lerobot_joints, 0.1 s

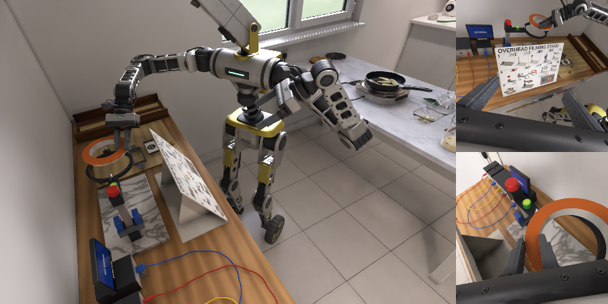R joints 85 57 -84 99 -101 47 12, 579 -197 300, 60 40 -70, 56 -83 0, 24. L joints 23 61 25 131 -67 92 -2, 328 237 446, 40 -70 -59, -84 -54 8, 110. Torso joints 475. Base. Camera 910 570 849, -60 -48 -64, -59 80 -5
{"right_j1.pos": 85.3, "right_j2.pos": 56.6, "right_j3.pos": -84.4, "right_j4.pos": 99.3, "right_j5.pos": -100.9, "right_j6.pos": 46.9, "right_j7.pos": 12.0, "right_grip.pos": 22, "left_j1.pos": 22.9, "left_j2.pos": 61.5, "left_j3.pos": 25.4, "left_j4.pos": 131.1, "left_j5.pos": -66.6, "left_j6.pos": 91.7, "left_j7.pos": -2.2, "left_grip.pos": 100, "t1.pos": 475.5, "forward.pos": 0.0, "left.pos": 0.0, "turn_left.pos": 0.0}

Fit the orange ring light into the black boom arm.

{"right_j1.pos": 84.7, "right_j2.pos": 56.3, "right_j3.pos": -84.6, "right_j4.pos": 99.2, "right_j5.pos": -102.0, "right_j6.pos": 45.8, "right_j7.pos": 12.4, "right_grip.pos": 0, "left_j1.pos": 22.9, "left_j2.pos": 61.5, "left_j3.pos": 25.4, "left_j4.pos": 131.1, "left_j5.pos": -66.6, "left_j6.pos": 91.8, "left_j7.pos": -2.2, "left_grip.pos": 100, "t1.pos": 475.4, "forward.pos": 0.0, "left.pos": 0.0, "turn_left.pos": 0.0}
